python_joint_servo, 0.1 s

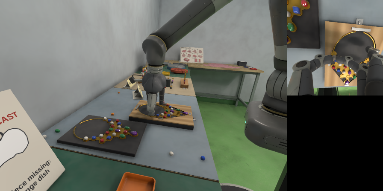R joints -57 25 -38 111 -1 57 65, 513 190 846, 3 -8 -100, 37 -92 8, 6, tips 0 -18 158, 30 100 174, 0 11 160, -30 100 173. Torso joints 624. Base. Camera 217 746 1134, 50 -80 -33, -84 -54 5
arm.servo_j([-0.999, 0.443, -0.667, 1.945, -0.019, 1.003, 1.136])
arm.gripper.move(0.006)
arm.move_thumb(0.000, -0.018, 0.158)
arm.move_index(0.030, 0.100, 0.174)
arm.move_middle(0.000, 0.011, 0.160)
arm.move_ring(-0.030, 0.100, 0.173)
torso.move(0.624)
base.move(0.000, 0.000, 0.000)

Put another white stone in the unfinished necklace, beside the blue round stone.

arm.servo_j([-1.009, 0.441, -0.672, 1.950, -0.023, 0.993, 1.148])
arm.gripper.move(0.000)
arm.move_thumb(0.000, -0.014, 0.156)
arm.move_middle(0.000, 0.005, 0.157)
